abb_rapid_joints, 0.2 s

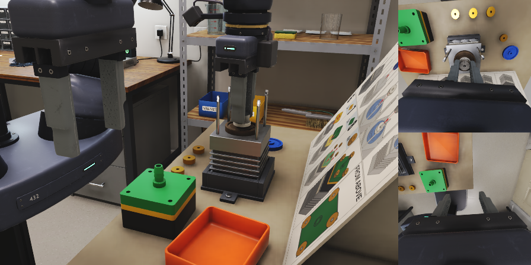R joints -17 18 -5 91 -19 76 12, 450 -190 176, 0 0 -100, 11 -99 0, 65. L joints -19 37 4 79 -22 73 -152, 510 76 125, 0 0 -100, 5 100 0, 22. Torso joints 452. Camera 691 -430 301, -42 83 -37, 89 46 0
T_ROB_R: MoveAbsJ [-17.4,18.1,-5.0,91.2,-18.7,76.0,11.9], vmax, fine, tool0;
T_ROB_R: g_MoveTo 64.7;
T_ROB_L: MoveAbsJ [-19.3,37.0,4.2,79.3,-21.8,73.0,-151.7], vmax, fine, tool0;
T_ROB_L: g_MoveTo 22.3;
Set_torso [452.2];

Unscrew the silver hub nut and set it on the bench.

T_ROB_L: MoveAbsJ [-19.6,37.0,3.7,79.3,-21.5,73.1,-149.5], vmax, fine, tool0;
T_ROB_L: g_MoveTo 0.0;
